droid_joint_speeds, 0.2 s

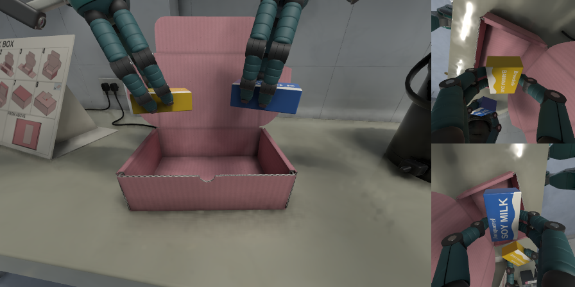R joints 109 52 -90 100 113 -71 -96, 437 -59 177, -1 17 -99, -95 29 6, 42, tips 0 -30 145, 12 29 146, -12 30 146. L joints 110 64 -96 113 107 -53 -94, 440 86 172, 15 -33 -93, 94 34 3, 47, tips 0 33 146, 12 -31 146, -12 -31 146. Torso joints 489. Base. Head 0 27. Camera 199 0 215, 89 0 -46, 0 -100 0

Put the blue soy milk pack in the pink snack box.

[-0.37, -0.61, 0.09, -0.83, -0.01, -0.28, -1.38, 0.78, 0.000, 0.000, 0.000, 0.000, 0.000, 0.000, 0.000, 0.000, 0.000, -0.51, -0.39, 0.19, -0.63, 0.20, -0.06, -1.52, 0.75, 0.000, 0.000, 0.000, 0.000, 0.000, 0.000, 0.000, 0.000, 0.000, 0.000, 0.000, 0.000, 0.00, 0.00, 0.00]
